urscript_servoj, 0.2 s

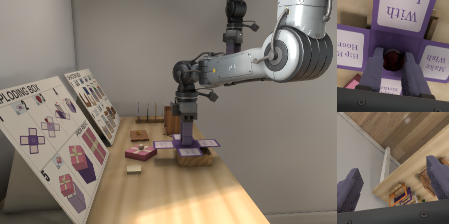R joints -42 123 9 129 -46 -2 143, 328 -375 1069, 0 0 -100, 0 100 0, 94. L joints -4 0 -37 90 33 -86 39, 344 52 832, 0 0 -100, -57 82 0, 29. Torso joints 669. Base. Camera 3 779 1090, 48 -85 -21, -87 -49 0
servoj([-0.7304, 2.1465, 0.1619, 2.2533, -0.8103, -0.0367, 2.5028]) # right
rq_move(0) # right
servoj([-0.0625, 0.0042, -0.6506, 1.5698, 0.5836, -1.5065, 0.6781]) # left
rq_move(176) # left
set_torso([0.669])
set_base([0.000, 0.000, 0.0000])

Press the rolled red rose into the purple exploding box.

servoj([-0.0769, 0.0228, -0.7064, 1.5776, 0.6100, -1.5028, 0.7087]) # left
rq_move(187) # left
set_base([0.000, 0.000, 0.0001])
